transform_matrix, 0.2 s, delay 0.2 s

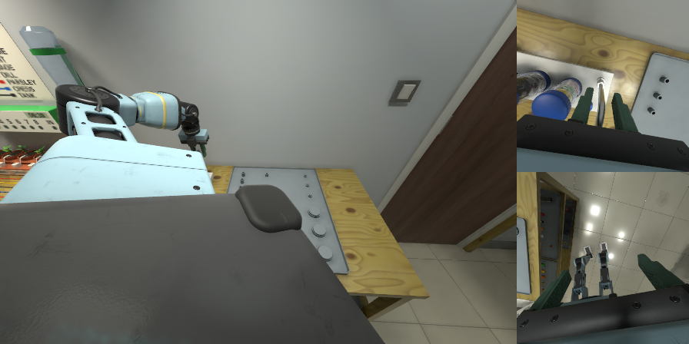R 325 -168 348, 0 0 -100, 0 -100 0, 110. L 142 806 164, 6 12 -99, 89 -45 0, 32. Base. Head 66 39. Camera 115 78 607, 32 71 -63, 91 -41 0
right matrix: 1.000 -0.001 0.004 0.325 -0.001 -1.000 0.002 -0.168 0.004 -0.002 -1.000 0.348; gripper: 0.110
left matrix: 0.447 0.892 0.062 0.142 0.885 -0.451 0.115 0.806 0.131 0.003 -0.991 0.164; gripper: 0.032
base: 0.000 0.000 0.000
head: 1.151 0.686

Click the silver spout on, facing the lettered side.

left matrix: 0.446 0.893 0.060 0.140 0.885 -0.451 0.115 0.795 0.130 0.002 -0.991 0.244
